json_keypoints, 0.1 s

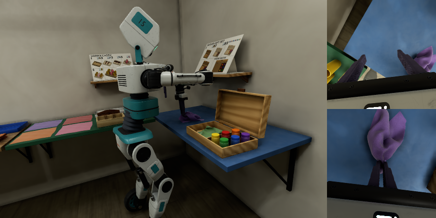R 384 -31 873, 7 -2 -100, -15 -99 1, 10. L 446 219 977, 0 0 -100, 60 -80 0, 100. Base. Camera -398 -1081 1234, 49 84 -23, 85 -51 -8
{"right": {"points": [375.4, -28.7, 992.2, 386.6, -16.3, 872.4, 382.1, -45.6, 872.6]}, "left": {"points": [446.0, 219.5, 1097.1, 481.7, 171.5, 977.1, 410.3, 267.3, 977.2]}, "base": [0.0, 0.0, 0.000]}

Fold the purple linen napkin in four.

{"right": {"points": [361.3, -29.2, 976.5, 367.8, -17.8, 856.5, 364.0, -42.6, 856.6]}, "left": {"points": [446.0, 219.4, 1097.2, 481.6, 171.4, 977.2, 410.2, 267.2, 977.2]}, "base": [-0.2, 0.0, 0.000]}
